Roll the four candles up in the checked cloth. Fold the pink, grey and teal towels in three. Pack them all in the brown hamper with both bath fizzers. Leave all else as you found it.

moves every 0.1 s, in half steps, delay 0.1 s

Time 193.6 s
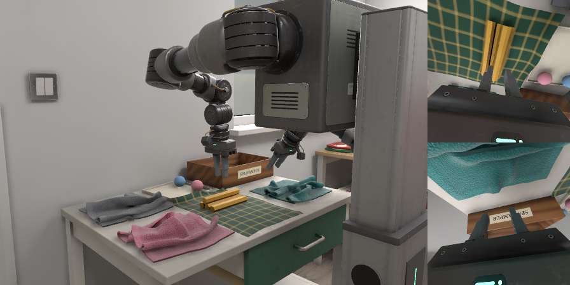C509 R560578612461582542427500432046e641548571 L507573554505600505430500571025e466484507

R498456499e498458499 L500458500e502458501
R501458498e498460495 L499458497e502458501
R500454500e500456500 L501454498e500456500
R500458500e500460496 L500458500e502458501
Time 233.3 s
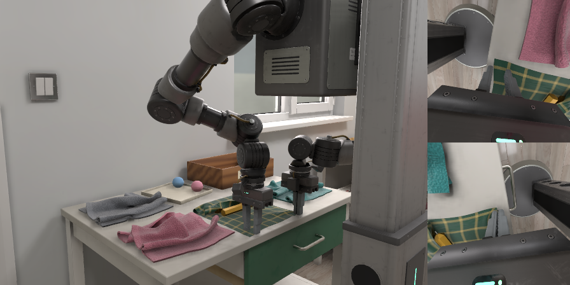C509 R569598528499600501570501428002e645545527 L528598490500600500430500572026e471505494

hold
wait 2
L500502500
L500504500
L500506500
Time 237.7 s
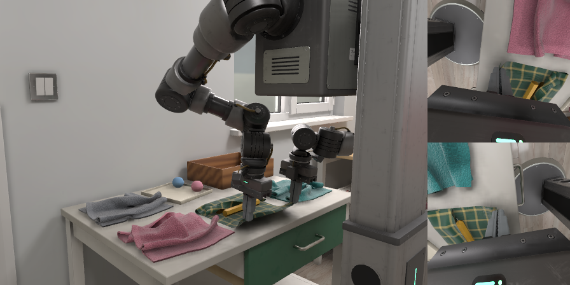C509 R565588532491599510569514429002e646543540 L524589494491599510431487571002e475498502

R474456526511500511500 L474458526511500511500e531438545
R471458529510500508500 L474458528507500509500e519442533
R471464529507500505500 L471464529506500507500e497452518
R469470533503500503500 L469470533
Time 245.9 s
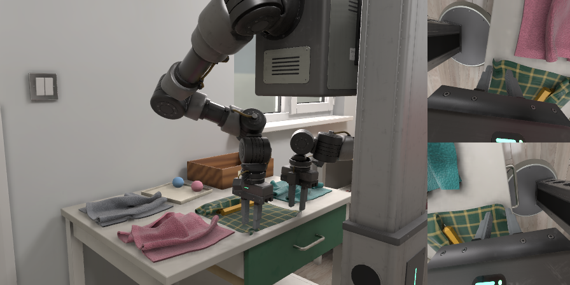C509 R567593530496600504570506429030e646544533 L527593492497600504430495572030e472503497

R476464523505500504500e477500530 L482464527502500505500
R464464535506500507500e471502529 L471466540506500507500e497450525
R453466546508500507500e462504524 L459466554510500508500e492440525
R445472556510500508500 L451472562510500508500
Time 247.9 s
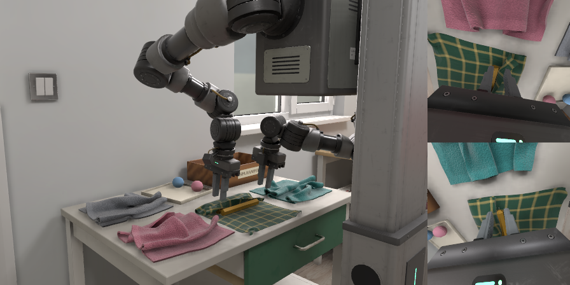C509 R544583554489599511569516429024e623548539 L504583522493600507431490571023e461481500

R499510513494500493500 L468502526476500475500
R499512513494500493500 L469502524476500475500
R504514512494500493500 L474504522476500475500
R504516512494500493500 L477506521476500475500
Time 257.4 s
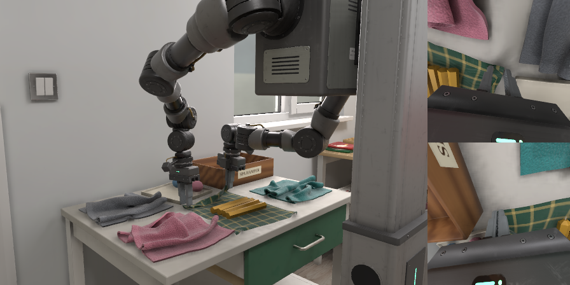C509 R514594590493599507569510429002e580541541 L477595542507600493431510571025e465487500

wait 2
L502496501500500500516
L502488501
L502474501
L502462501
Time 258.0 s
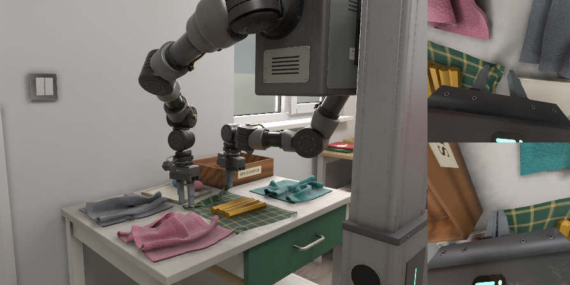C509 R514594590493599507569510429002e580541541 L477594542507600493431510571041e464487500

L504452501502500501500e478458500
L502446501503500503500
L504444500503500503500
L515448500505500504500
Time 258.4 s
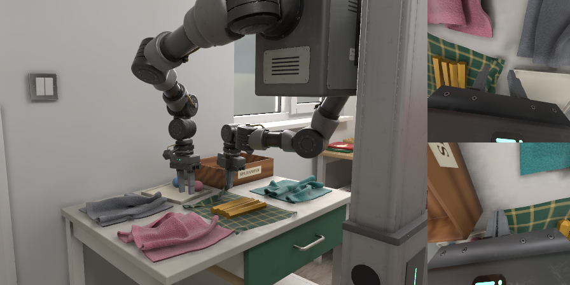C509 R514594590493599507569510429002e580541541 L477584543505600495430507571041e460479499

L532452496504500506500
L547454495506500507500
L552462495505500504500
L543472494505500504500
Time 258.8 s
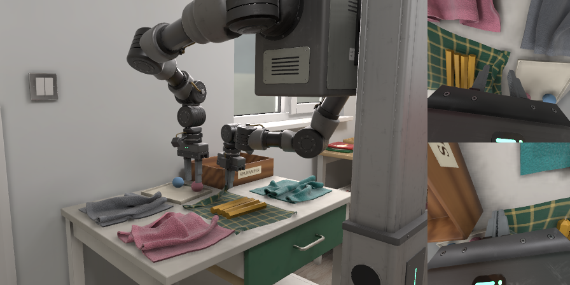C509 R514594590493599507569510429002e580541541 L485574542501600499430502572041e457472499

L523486496
L509496499
hold
hold
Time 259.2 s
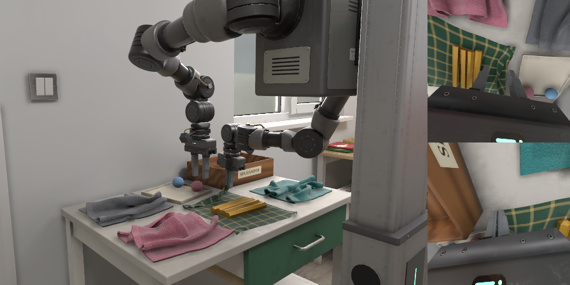C509 R514594590493599507569510429002e580541541 L489571541500600500430500572041e458470500

hold
L521500496500500500496
L544502492
L572506488
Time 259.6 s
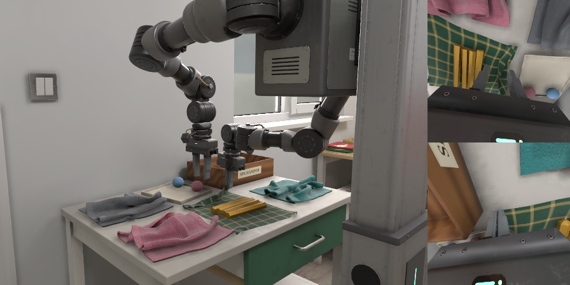C509 R514594590493599507569510429002e580541541 L492571541500600500430500572041e458471500

L588508486
L592510481e543516528
L587514477e543518526
L585522472e545528522
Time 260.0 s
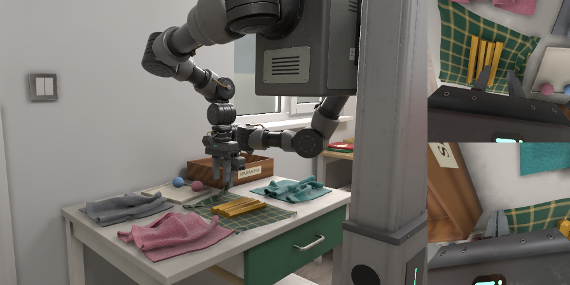C509 R514594590493599507569510429002e580541541 L509573538500600500430500572037e465474505

L585530465498500499500e548538519
L576536466e547538517
L564540470
L541542480
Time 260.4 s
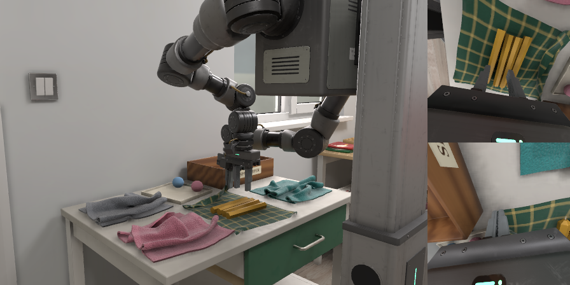C509 R514594590493599507569510429002e580541541 L525580531500600499430500572037e475481510

L522540487
L509532493
L503524497
hold
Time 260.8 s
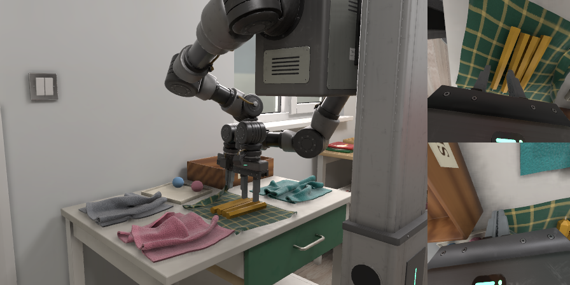C509 R514594590493599507569510429002e580541541 L530587529500600499430501572037e480488510

L500504500
hold
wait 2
L500504500
L500510500
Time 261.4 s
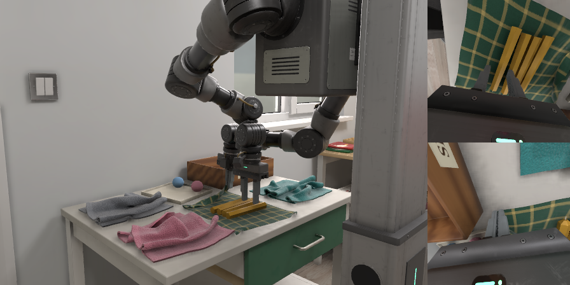C509 R514594590493599507569510429002e580541541 L530588529500600499430500572037e481489509

L500512500
L501512498
L501512498503500499500
L501512498
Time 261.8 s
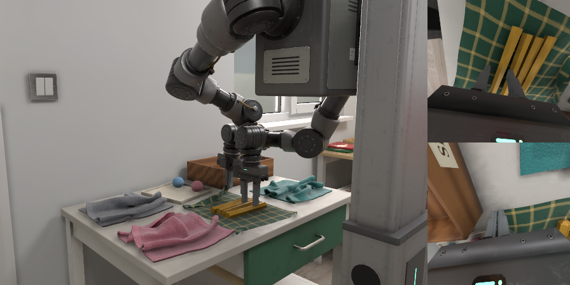C509 R514594590493599507569510429002e580541541 L530591529500600499430500572037e481491509

L500512500
L503510499
L503508497
L504506495
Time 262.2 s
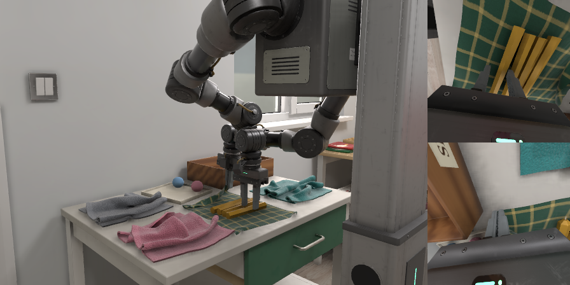C509 R514594590493599507569510429002e580541541 L530593528500600500430500572037e481493508

L505506493
L507508494
L504508495
L503508499e499516491
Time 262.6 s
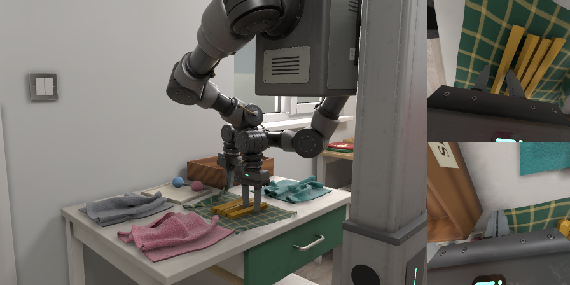C509 R514594590493599507569510429002e580541541 L531594527500600500430500572037e482494508

L501508498e497524486
L501510498
L500510500
L501510498
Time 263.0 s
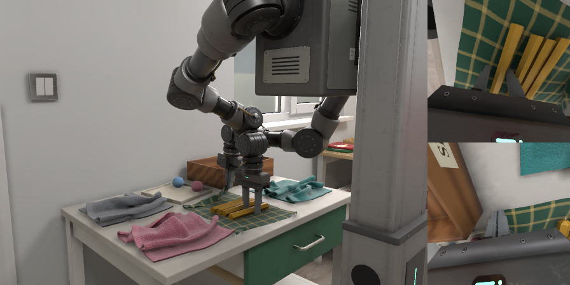C509 R514594590493599507569510429002e580541541 L531596527500600500430500572037e482497506

L501508498
L500504500
hold
hold
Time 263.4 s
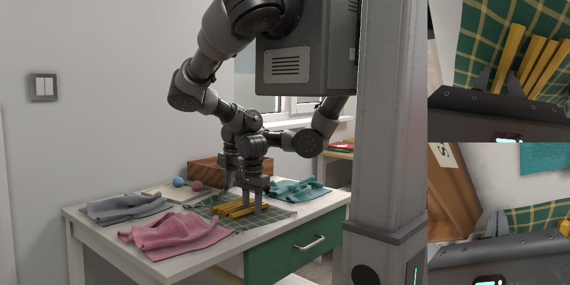C509 R514594590493599507569510429002e580541541 L531598527500600500430500572037e482499506

L500500500500500500495
hold
L500500500500500500495
L500500500500500500495
hold
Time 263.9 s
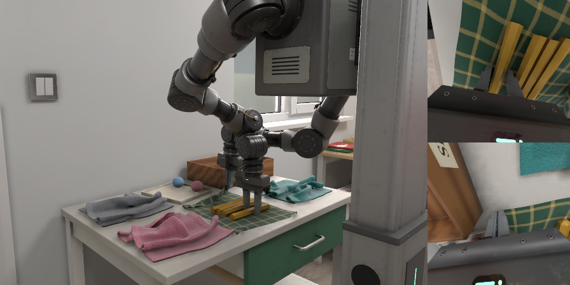C509 R514594590493599507569510429002e580541541 L531598527500600500430500572032e482499506

L500500500500500500495
L500500500500500500495
hold
L500500500500500500495
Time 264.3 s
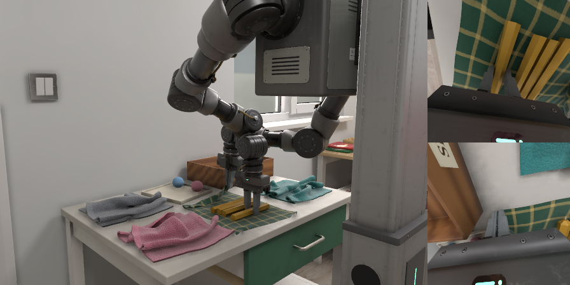C509 R514594590493599507569510429002e580541541 L531598527500600500430500572023e482499506

hold
L500500500500500500495
L500500500500500500504
hold
hold
L500500500500500500490
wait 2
L500490500
L498480499
L497470503499500502500
L495466507
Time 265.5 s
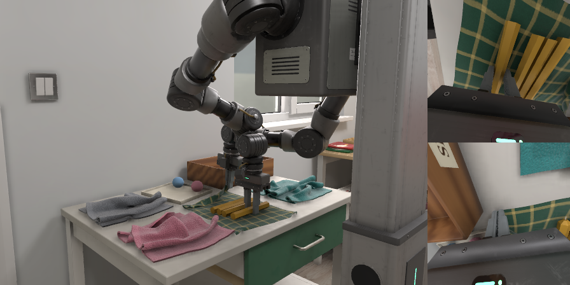C509 R514594590493599507569510429002e580541541 L531596527500600500430500572022e481497506

L484466519
L472474532
L468486537
L468496537
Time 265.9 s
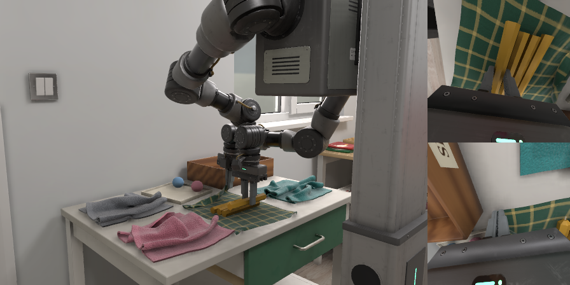C509 R514594590493599507569510429002e580541541 L528590531500600500430500572022e480493507

L474504528
L480508522
L490508513
L496508505
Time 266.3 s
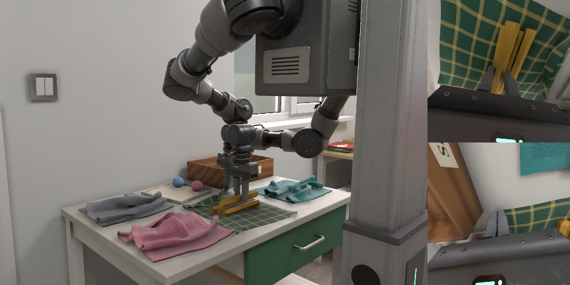C509 R514594590493599507569510429002e580541541 L522590537500600500430500572022e479491507

hold
hold
L500500500
hold
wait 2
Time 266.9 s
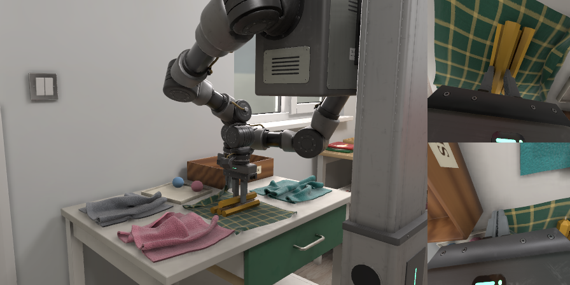C509 R514594590493599507569510429002e580541541 L522591538500600500430500572022e479492507

L500502500
L500504500
L500506500
hold
L500504500
